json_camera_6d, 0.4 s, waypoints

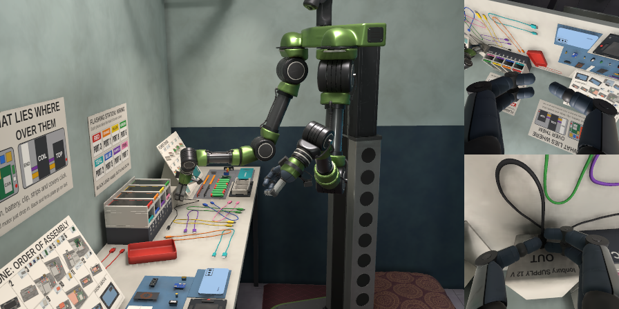R -248 214 2214, -25 95 20, -5 20 -98, 3, tips 0 -9 126, 12 11 131, -12 11 130. L 104 113 1463, -64 61 47, -18 48 -86, 20, tips 0 19 129, 12 -17 130, -12 -17 130. Base. Camera 735, -3 -97 -23
{"right": {"position": [-0.248, 0.214, 2.214], "rotation": [0.966, 0.257, 0.005, -0.048, 0.198, -0.979], "gripper": 0.003, "thumb": [0.000, -0.009, 0.126], "index": [0.012, 0.011, 0.131], "middle": [-0.012, 0.011, 0.130]}, "left": {"position": [0.104, 0.113, 1.463], "rotation": [0.745, 0.636, 0.198, -0.176, 0.475, -0.862], "gripper": 0.020, "thumb": [0.000, 0.019, 0.129], "index": [0.012, -0.017, 0.130], "middle": [-0.012, -0.017, 0.130]}, "base": [0.000, 0.000, 0.000]}

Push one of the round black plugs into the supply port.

{"right": {"position": [-0.254, 0.214, 2.216], "rotation": [0.966, 0.259, 0.002, -0.051, 0.196, -0.979], "gripper": 0.000, "thumb": [0.000, 0.004, 0.118], "index": [0.012, -0.001, 0.123], "middle": [-0.012, -0.001, 0.123]}, "left": {"position": [0.103, 0.114, 1.463], "rotation": [0.746, 0.634, 0.206, -0.173, 0.482, -0.859], "gripper": 0.019, "thumb": [0.000, 0.019, 0.129], "index": [0.012, -0.017, 0.130], "middle": [-0.012, -0.017, 0.130]}, "base": [0.000, 0.000, 0.000]}
